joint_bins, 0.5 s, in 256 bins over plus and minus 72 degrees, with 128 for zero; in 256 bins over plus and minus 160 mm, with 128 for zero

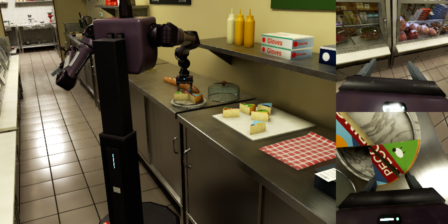R joints 80 2 -112 43 -67 8 118, 587 -59 46, 0 0 -100, -30 95 0, 72. L joints -38 17 62 130 -39 -109 -70, 115 630 251, -43 70 -57, 85 52 0, 89. Torso joints 898. Base. Camera -1421 -1027 688, 83 46 -33, 47 -88 -5

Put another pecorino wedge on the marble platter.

129 128 127 132 128 128 123 168 128 128 128 128 128 128 128 207 128 128 128 128
